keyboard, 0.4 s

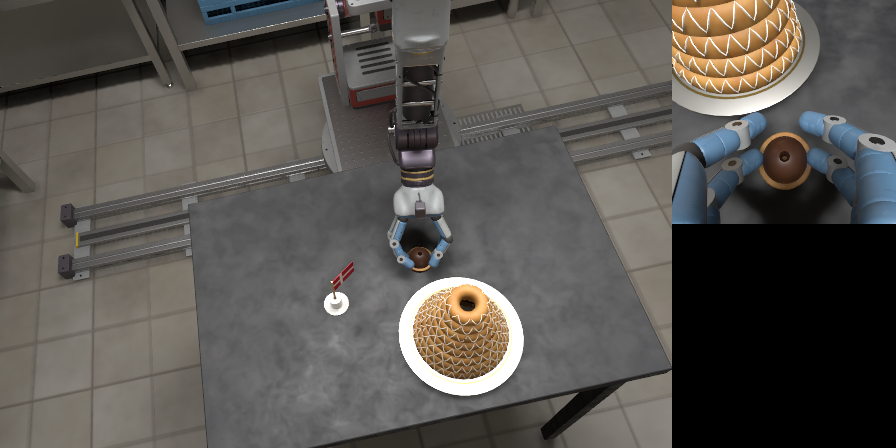R 61 1045 501, 1 74 -67, -100 0 -1, 27, tips 18 -22 145, 18 21 145, -18 28 146, -18 -27 146. Camera 1075, -8 87 49, 100 10 0

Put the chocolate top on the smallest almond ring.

> x16 thumb 0 6 -1 index 0 -7 -2 middle 0 -7 -2 ring 0 7 -2
